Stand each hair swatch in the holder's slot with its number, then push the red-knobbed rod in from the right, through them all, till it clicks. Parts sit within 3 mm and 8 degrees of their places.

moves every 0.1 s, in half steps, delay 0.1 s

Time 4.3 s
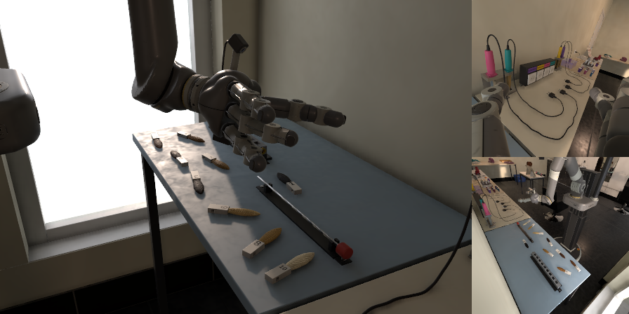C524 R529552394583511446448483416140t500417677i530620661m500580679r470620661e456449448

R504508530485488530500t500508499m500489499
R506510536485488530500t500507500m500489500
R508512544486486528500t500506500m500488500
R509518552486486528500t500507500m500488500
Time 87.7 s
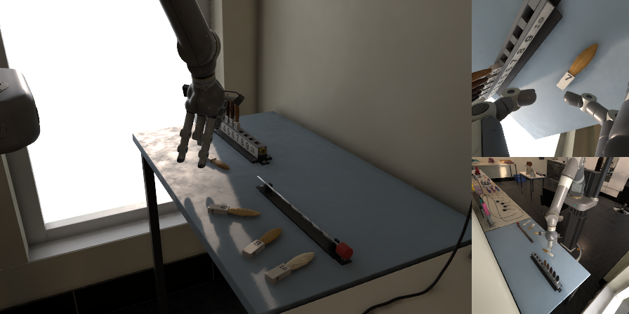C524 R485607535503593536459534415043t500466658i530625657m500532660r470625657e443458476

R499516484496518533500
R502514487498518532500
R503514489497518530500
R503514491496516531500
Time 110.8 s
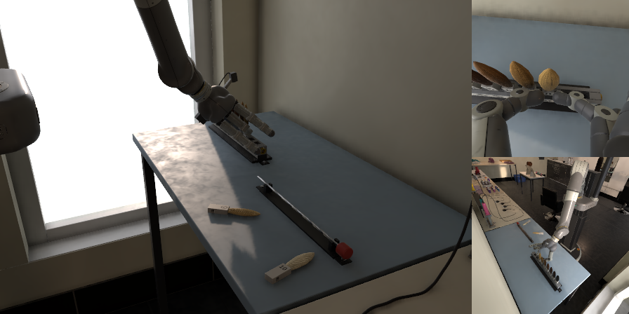C524 R508610550562572532546500411012t500478658i530626656m500514660r470620661e440473489

Rt500499500m500501500r500499500
Rt500498500m500502500r500499501
Rt500496500m500504500
Rt500495500m500508500r500501499
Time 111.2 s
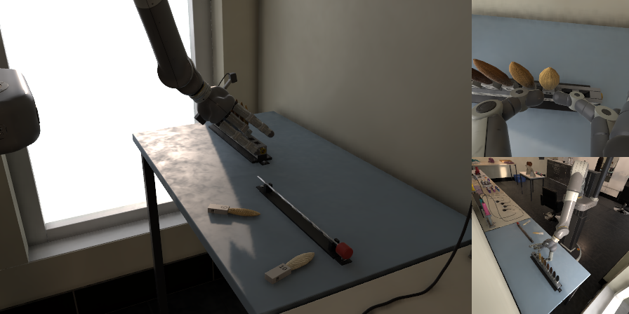C524 R508610549562572532546500411014t500477658i530626656m500515660r470621660e440473489

Rt500498500i500499501r500502498
Rt500501500
Rr500505496
hold
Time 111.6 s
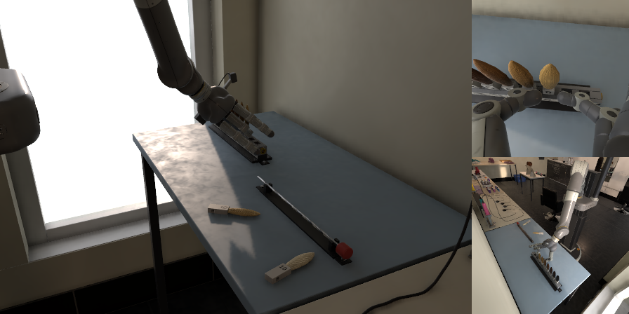C524 R508610549562572532546500411023t500475658i530625656m500522660r470619662e440473489

Rr500505496
hold
hold
R494500496t500496500m500504500
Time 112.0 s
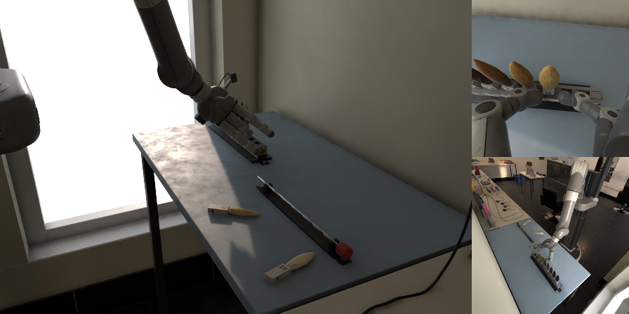C524 R508610549562572532546500411023t500476658i530625656m500522660r470623658e440473489

R487498494t500490500m500510500r500502498
R477494489
R469488483501502502500
R466480463502506512500
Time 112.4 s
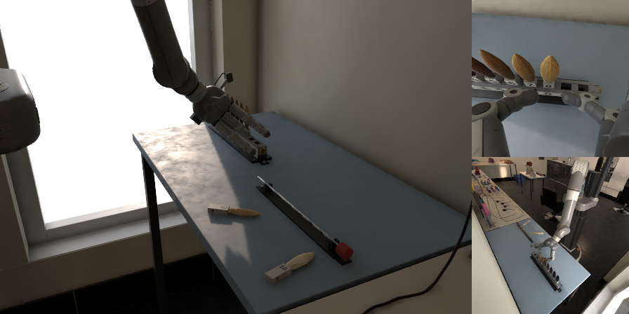C524 R504609547561572532546500411039t500468658i530625656m500530661r470623659e439471488

R467474439506510523500r500503497
R474476416508512531500
R482482403507512534500
R487488397503512535500
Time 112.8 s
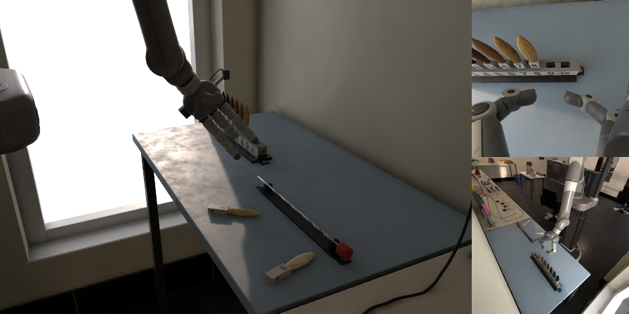C524 R497604533550580531538512408043t500466658i530625656m500532661r470622659e442460478

R490494394502514537500
R494500392500514538500
R498504391498514539500
R499506397496512537500
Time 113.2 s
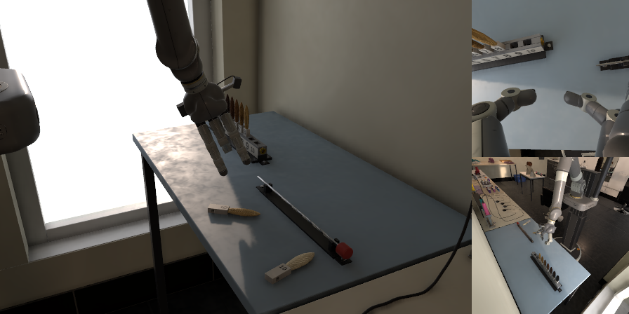C524 R495604509531591528523521405043t500466658i530625656m500532661r470622659e451451459

R501510403496512537500
R503512408494514538500
R504514412491512537500
R505516420489512535500
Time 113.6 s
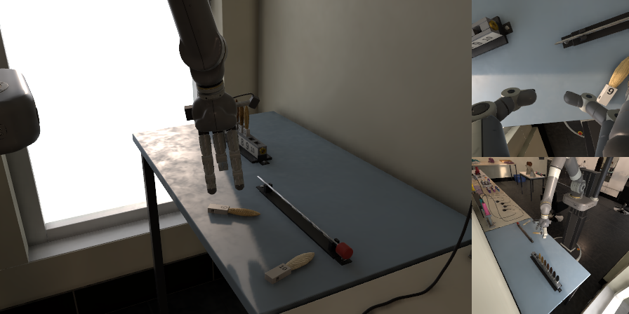C524 R495606488507597522507522403043t500466658i530625656m500532661r470622659e455449449

R506518424489512535500
R506518430487512536500
R508518434487512536500
R507518445486512534500
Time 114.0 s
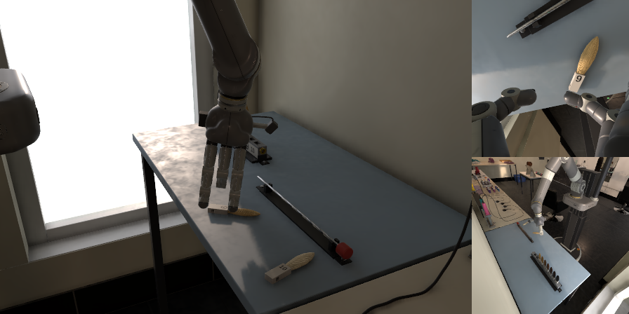C524 R495609472483597514493513401043t500466658i530625656m500532661r470622659e460454451

R508518453484512535500e541556510
R506518462484512533500
R506518468484512533500
R506518479484512533500
